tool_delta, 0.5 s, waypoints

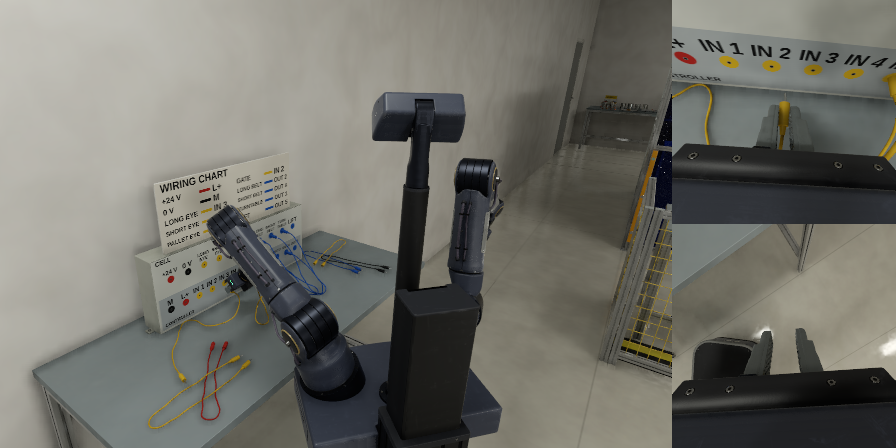R 453 636 1354, -17 93 34, 90 0 44, 26. L -364 796 1364, -57 71 41, 58 0 81, 12. Base. Camera 890, 1 37 93, 100 -2 0

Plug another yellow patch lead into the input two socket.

R500500500 L503494507500500500489 B500500500
